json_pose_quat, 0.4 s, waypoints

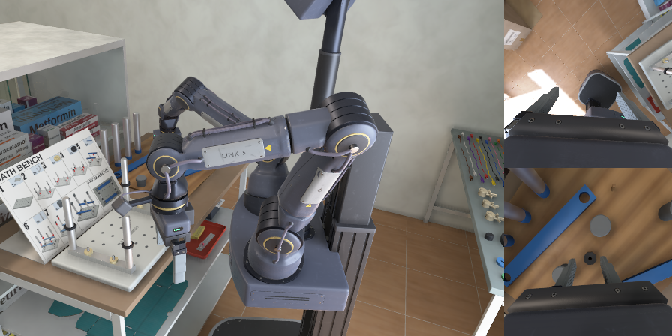R 480 -641 792, 10 -22 -97, -91 -41 0, 46. L 299 347 1065, 0 0 -100, 43 -90 0, 110. Base. Camera 188 979 1618, -5 -88 -47, -100 1 8
{"right": {"position": [0.480, -0.641, 0.792], "rotation": [0.066, 0.833, -0.539, 0.103], "gripper": 0.046}, "left": {"position": [0.299, 0.347, 1.065], "rotation": [0.001, -0.976, -0.220, -0.001], "gripper": 0.110}, "base": [0.000, 0.000, 0.000]}

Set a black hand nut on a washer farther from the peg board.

{"right": {"position": [0.475, -0.641, 0.749], "rotation": [0.067, 0.830, -0.544, 0.101]}}
